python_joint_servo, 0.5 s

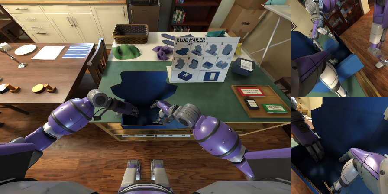R joints 11 38 -36 125 23 -56 42, 323 -56 47, -10 36 -93, 97 24 -1, 85, tips 14 -2 125, 21 97 127, 4 99 125, -13 100 121. L joints 26 42 -40 110 65 -65 -54, 328 113 19, 8 4 -100, -1 100 4, 96, tips 15 12 123, 21 -106 124, 4 -107 125, -12 -107 121. Torso joints 515. Base. Head 0 57. Camera 100 1 577, 54 0 -84, 0 -100 0
right.servo_j([0.194, 0.660, -0.632, 2.174, 0.403, -0.972, 0.738])
right.gripper.move(0.085)
right.move_thumb(0.014, -0.002, 0.125)
right.move_index(0.021, 0.097, 0.127)
right.move_middle(0.004, 0.099, 0.125)
right.move_ring(-0.013, 0.100, 0.121)
left.servo_j([0.456, 0.740, -0.696, 1.917, 1.132, -1.133, -0.948])
left.gripper.move(0.096)
left.move_thumb(0.015, 0.012, 0.123)
left.move_index(0.021, -0.106, 0.124)
left.move_middle(0.004, -0.107, 0.125)
left.move_ring(-0.012, -0.107, 0.121)
torso.move(0.515)
base.move(0.000, 0.000, 0.000)
head.move(0.000, 0.999)

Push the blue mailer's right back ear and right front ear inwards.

right.servo_j([0.199, 0.659, -0.631, 2.174, 0.407, -0.976, 0.737])
right.gripper.move(0.088)
right.move_thumb(0.015, -0.002, 0.125)
right.move_index(0.021, 0.102, 0.125)
left.servo_j([0.469, 0.721, -0.720, 1.900, 1.082, -1.156, -0.918])
left.move_middle(0.002, -0.112, 0.125)
